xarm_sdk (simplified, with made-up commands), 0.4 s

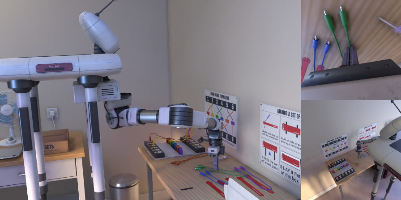R 707 -67 12, 0 0 -100, 66 75 0, 2. Base. Camera 43 -1409 608, 24 96 -16, 97 -25 -5
arm.set_servo_cartesian([707.4, -66.8, 12.0, 180.0, 0.3, 139.0])
arm.set_gripper_position(13)
base.move(0.0, 0.0, 0.0)

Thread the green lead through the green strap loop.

arm.set_servo_cartesian([697.4, -53.5, 77.3, 179.0, 1.0, 140.8])
arm.set_gripper_position(0)
base.move(0.1, 0.1, 0.0)
